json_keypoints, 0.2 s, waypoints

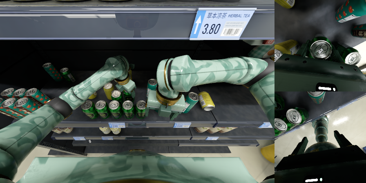R 255 -90 177, 0 0 -100, -18 -98 0, 89. L 434 49 105, 16 -14 -98, -68 -73 0, 65. Base. Head 0 50. Camera 89 -1 524, 64 0 -77, 0 -100 0
{"right": {"points": [255.4, -89.7, 297.1, 265.2, -36.3, 176.9, 245.1, -143.7, 177.3]}, "left": {"points": [414.5, 66.2, 221.9, 404.6, 18.1, 104.5, 462.6, 80.2, 104.8]}, "base": [0.0, 0.0, 0.000], "head": [0.001, 0.873]}

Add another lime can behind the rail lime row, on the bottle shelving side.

{"right": {"points": [255.0, -89.0, 297.2, 265.0, -35.7, 177.0, 244.8, -143.1, 177.3]}, "left": {"points": [400.6, 63.7, 216.7, 392.0, 19.5, 99.3, 444.4, 72.8, 99.2]}, "base": [0.0, 0.2, 0.000], "head": [-0.002, 0.872]}
